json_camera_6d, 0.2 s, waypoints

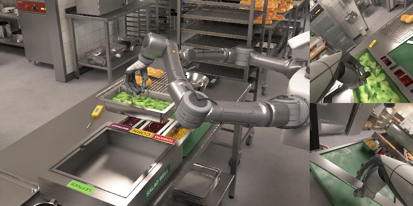R 149 -6 1949, 6 86 51, -16 52 -84, 18, tips 13 16 136, 27 50 129, 4 52 127, -11 35 102. L -64 -58 1594, 13 92 37, 87 8 -49, 8, tips 17 -39 135, 26 -64 132, 6 -64 131, -11 -77 131. Base. Camera 921, -2 -90 -44
{"right": {"position": [0.149, -0.006, 1.949], "rotation": [0.984, 0.032, -0.173, -0.164, 0.517, -0.840], "gripper": 0.018, "thumb": [0.013, 0.016, 0.136], "index": [0.027, 0.050, 0.129], "middle": [0.004, 0.052, 0.127], "ring": [-0.011, 0.035, 0.102]}, "left": {"position": [-0.064, -0.058, 1.594], "rotation": [0.479, -0.388, 0.787, 0.868, 0.077, -0.490], "gripper": 0.008, "thumb": [0.017, -0.039, 0.135], "index": [0.026, -0.064, 0.132], "middle": [0.006, -0.064, 0.131], "ring": [-0.011, -0.077, 0.131]}, "base": [0.000, 0.000, 0.000]}

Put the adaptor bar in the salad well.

{"right": {"position": [0.149, -0.043, 1.931], "rotation": [0.984, 0.032, -0.173, -0.165, 0.518, -0.839], "gripper": 0.004, "thumb": [0.017, 0.041, 0.132], "index": [0.021, 0.041, 0.123], "middle": [0.006, 0.042, 0.121], "ring": [-0.011, 0.035, 0.102]}, "left": {"position": [-0.063, -0.061, 1.592], "rotation": [0.479, -0.388, 0.787, 0.869, 0.078, -0.489], "gripper": 0.000, "thumb": [0.022, -0.064, 0.125], "index": [0.024, -0.053, 0.128], "middle": [0.006, -0.053, 0.126], "ring": [-0.011, -0.077, 0.131]}, "base": [0.000, 0.000, 0.000]}
